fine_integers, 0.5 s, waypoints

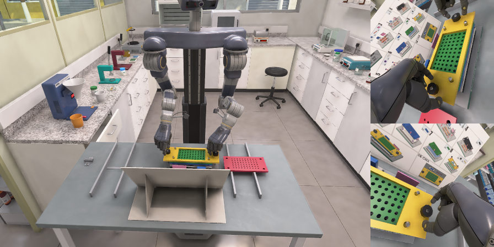R 337 -145 109, -1 0 -100, 97 -23 0, 28, tips 15 17 124, 16 76 125, 7 44 74, -10 40 66, -22 40 58. L 341 106 109, 1 0 -100, -66 75 0, 29, tips 15 -17 124, 15 -77 125, 6 -43 74, -10 -40 65, -22 -40 58. Base. Camera 1283 -4 854, -85 -4 -52, -3 100 -2
33660,-14499,10917,-24582,-19530,77,2831,1480,1670,12407,1551,7632,12504,652,4370,7378,-997,4007,6606,-2185,3966,5845,34081,10605,10928,-11048,29339,36,2868,1507,-1663,12411,1477,-7736,12503,627,-4325,7406,-1006,-4025,6513,-2214,-3982,5833,0,0,0

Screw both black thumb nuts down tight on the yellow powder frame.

32757,-17530,17917,-23417,-20922,78,2855,1502,1684,12407,1576,7627,12501,653,4348,7306,-998,4004,6560,-2086,3864,5981,32985,13571,17928,-12515,28818,33,2838,1558,-1723,12431,1472,-7728,12505,629,-4363,7353,-1007,-4031,6536,-2154,-3875,5982,-33,-5,0
